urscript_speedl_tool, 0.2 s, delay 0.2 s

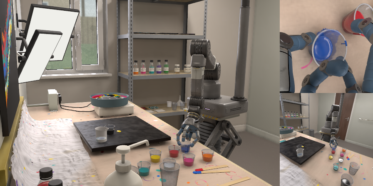R 218 451 1210, -31 75 -59, -88 0 47, 43, tips 0 -27 122, 50 0 123, 0 29 125, 17 0 79. Camera 487, 0 17 99, 100 0 0

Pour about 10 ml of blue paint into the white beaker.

speedl(in_tool([0.000, 0.000, 0.000, 0.00, 0.00, 0.00]), a=5)
rq_move(144)
set_thumb([0.000, -0.056, 0.011])
set_index([0.000, 0.000, 0.000])
set_middle([0.000, 0.051, 0.011])
set_ring([0.000, 0.000, 0.000])
